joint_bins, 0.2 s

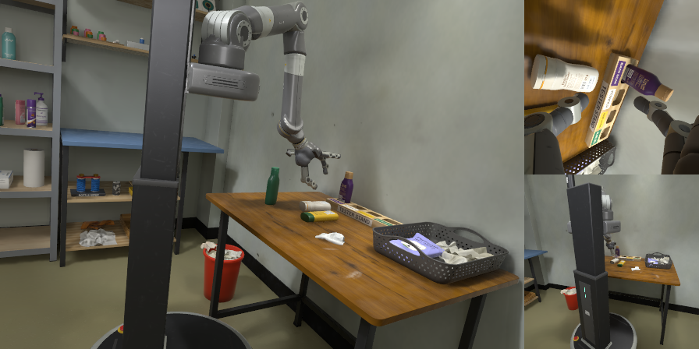R joints -46 63 -8 121 29 -50 10, 542 282 897, 65 19 -74, 61 45 65, 67, tips 0 -46 176, 30 125 157, 0 44 178, -30 125 157. Torso joints 968. Base. Camera -46 -1096 1162, 23 95 -19, 97 -21 13

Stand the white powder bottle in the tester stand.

107 130 109 129 109 153 79 113 128 128 128 128 128 128 128 128 128 128 128 128 128 128 128 128
